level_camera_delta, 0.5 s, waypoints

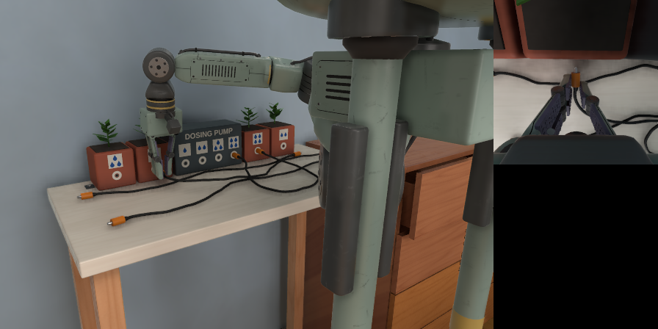R -207 270 885, -7 99 10, 84 0 55, 13. Base. Camera 315, 0 28 96, 100 1 0

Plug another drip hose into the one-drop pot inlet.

R493499509501500501487 B500500500
